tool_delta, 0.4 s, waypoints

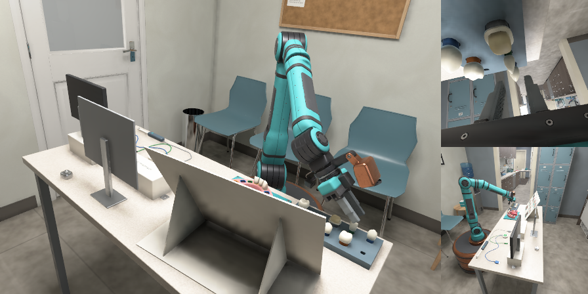R 406 491 676, 57 66 -49, 65 0 76, 31. Base. Camera 569, 3 42 91, 100 -7 0

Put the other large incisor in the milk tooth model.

R525499520500500500500
